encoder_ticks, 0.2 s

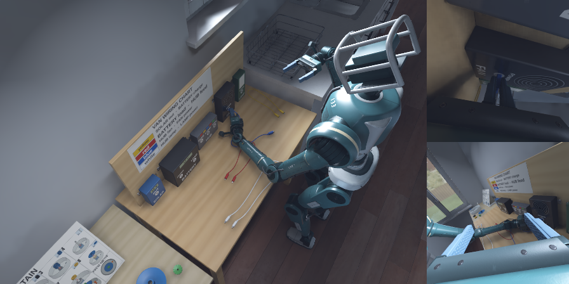R joints 9 17 15 140 -94 83 -12, 365 -128 336, 42 90 -16, 87 -44 -23, 110. L joints 28 10 -33 58 -45 25 -24, 625 20 60, 71 -71 -2, 3 0 100, 9. Torso joints 451. Base. Camera -8 919 1314, 39 -44 -81, -81 -58 -7
2148,2240,2223,3639,981,2992,1911,110,2361,2157,1671,2713,1540,2330,1773,9,451,0,0,2048

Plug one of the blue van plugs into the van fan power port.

2148,2240,2223,3640,981,2992,1912,110,2365,2153,1674,2705,1541,2332,1769,25,451,0,0,2048
